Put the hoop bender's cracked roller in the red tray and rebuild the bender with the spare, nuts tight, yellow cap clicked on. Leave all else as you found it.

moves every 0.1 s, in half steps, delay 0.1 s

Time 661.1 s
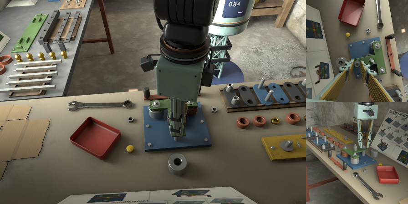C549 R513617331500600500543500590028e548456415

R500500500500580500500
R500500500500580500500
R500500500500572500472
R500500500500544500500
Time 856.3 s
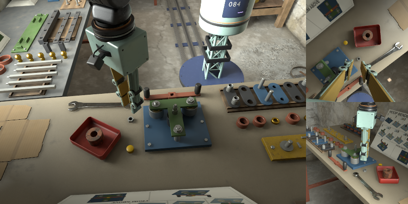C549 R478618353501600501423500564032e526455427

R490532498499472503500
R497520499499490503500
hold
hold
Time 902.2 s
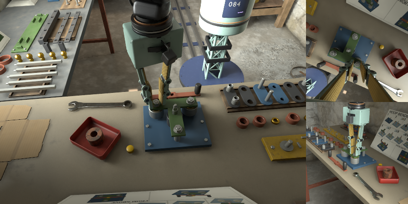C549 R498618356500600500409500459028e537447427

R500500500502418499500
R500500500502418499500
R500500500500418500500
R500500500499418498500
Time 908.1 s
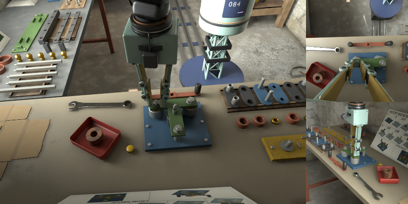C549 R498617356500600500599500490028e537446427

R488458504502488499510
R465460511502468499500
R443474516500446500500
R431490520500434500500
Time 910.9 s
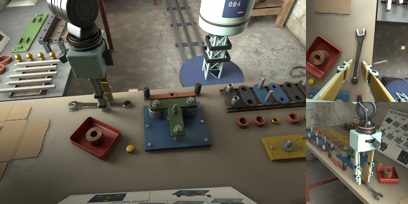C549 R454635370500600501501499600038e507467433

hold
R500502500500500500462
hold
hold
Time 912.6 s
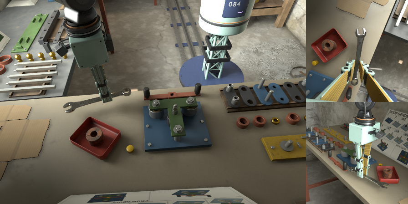C549 R455625370500600500464500593018e510459436

R513478511500438500500
R513482511500438500500
R513484511502436499500
R513482511502436499500
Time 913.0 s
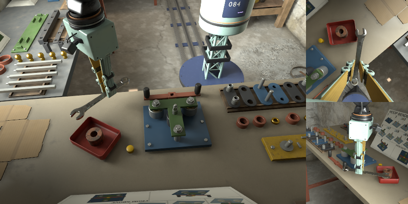C549 R458621373500600500425500566018e512455438

R514482513502436499500
R514482513500436500500
R513482511500436500500
R513482511500436500500
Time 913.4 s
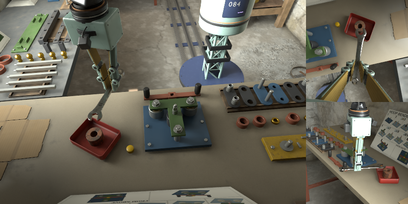C549 R460617375500600500403500523018e514450440

R513482511502436499500
R511482512502436499500
R514484513502436499500
R514484515499436498500
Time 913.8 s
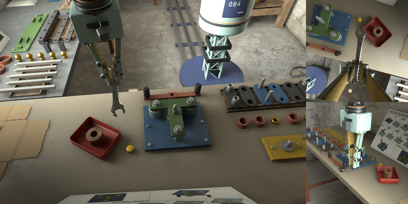C549 R463614378500600501403500475018e516446441

R517484516499436498500
R519490519500440500500
R514508515500458500500
R509526509502476499500
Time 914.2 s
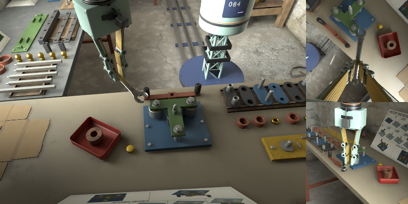C549 R467612382499600500426499433018e518441444

R504532503501488497500
R500520500
R498506501
R500502500
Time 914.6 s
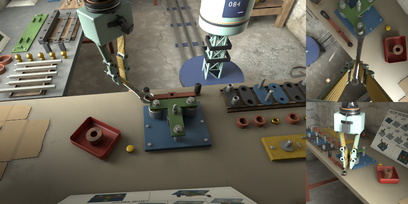C549 R467617382500600501430501429018e517444442

hold
hold
R505498497
R509500495
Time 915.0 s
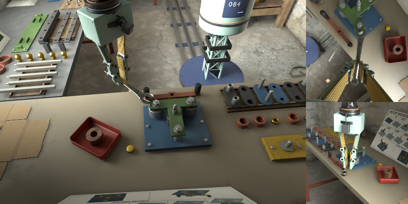C549 R468617382500600500430500429018e517444442

R512500494
R512500494
R512498494
R511498495
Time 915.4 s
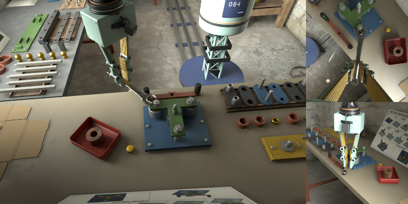C549 R470617381500600501429500429018e518444441

hold
R504500498499498498500
hold
hold
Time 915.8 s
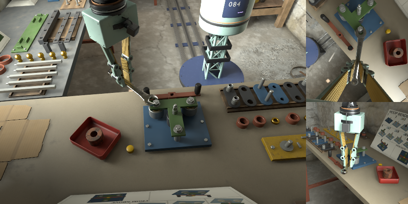C549 R471617380500600500430500429018e519444441

R507500496
R513502491
R513502491
R511502495
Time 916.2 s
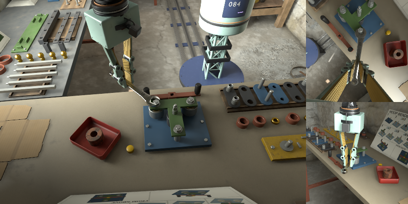C549 R473618379500600500430500429018e520444440

R511500503500506500500
R515500512499516498500
R522498520499526498500
R529498526501532497500
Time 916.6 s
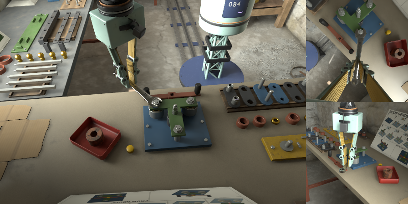C549 R476618380499600499425499434018e521443440

R536498526501536497500
R540498525503538496500
R540498522504538494500
R541498519504538494500
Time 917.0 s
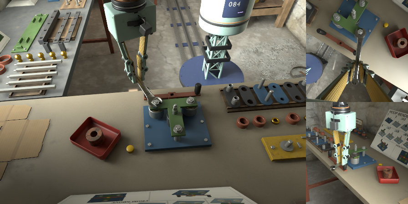C549 R483618386497600499409497459018e526437442

R545498517501538493500
R547498516501540493500
R547498512501538493500
R548498509501538493500
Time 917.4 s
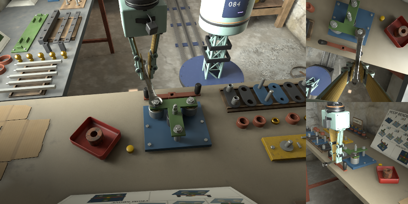C549 R492618388497600499401497485018e530434442

R550498506501538493500
R550498501501540493500
R549498499501540493500
R550498497501540493500
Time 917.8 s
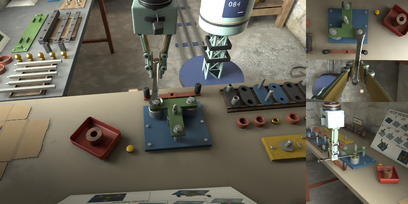C549 R499618389497600500400497509018e534433441

R550498492499540494500
R551498490499540494500
R551498485499540494500
R549498482499542494500
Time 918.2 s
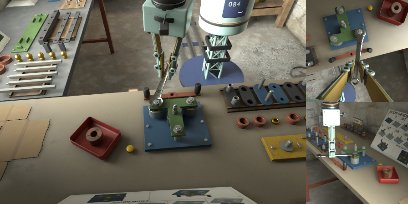C549 R508618387497600501406497535018e539431438

R547498478498542492500
R548498475496542493500
R546498472497542495500
R544498468497542495500
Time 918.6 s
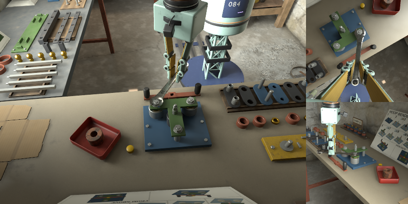C549 R517618383498600502421497561019e546432435

R542498467497540495500
R537498467495536494500
R530500471495530496500
R524500476495524496500
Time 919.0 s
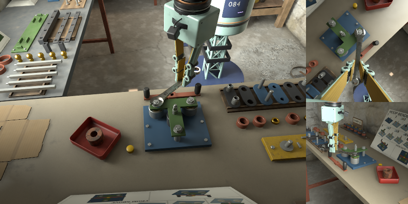C549 R522618379498600502435497576019e549432433

R518498482
hold
hold
R503498501495496496500
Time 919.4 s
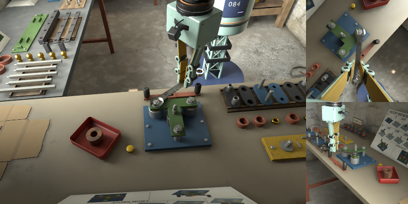C549 R523618378499600502439498579019e550433432

R497498511495486496500
R499498516498488496500
R506496517
R514494518501496502500
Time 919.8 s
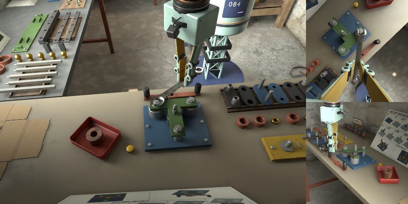C549 R523618380501600500434501575018e548432434

R518494522
R515494521
R511494517
R505492509
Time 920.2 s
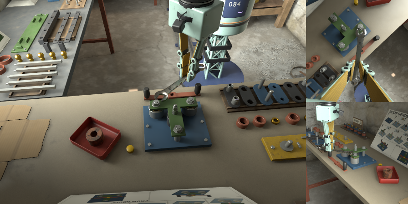C549 R526617384500600500433500574018e550429435

R501486502
R502472499
R508460498500504500500
R528456493500508500500
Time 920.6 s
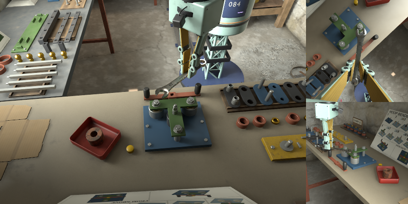C549 R526613385500600500433500574018e551427437

R551462485500514500500
R577474479501520502500
R595484474502526499500
R603500472502528499500
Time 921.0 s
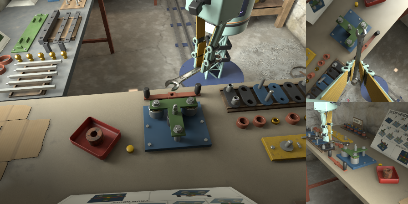C549 R539606382499600500443500582018e559421440

R600508471499526498500
R585522477498522496500
R563532483498516496500
R536542491498510496500
